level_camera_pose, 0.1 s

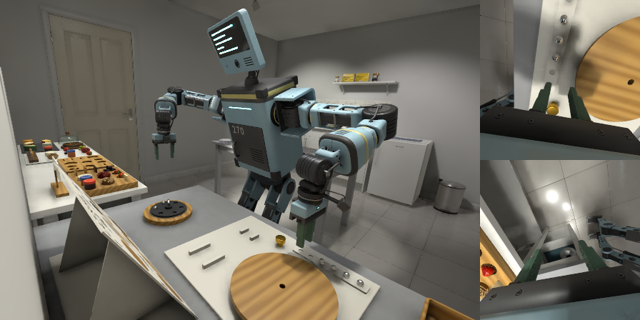R -385 300 1173, 0 100 0, 78 0 63, 70. L 201 366 565, 0 100 0, -73 1 -69, 33. Base. Camera 1237, 1 25 97, 100 -5 0
R404575543500600500578500563070 L550592391500600500427501431033 B500500500

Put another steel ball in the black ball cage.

L559592387501600500427501431033
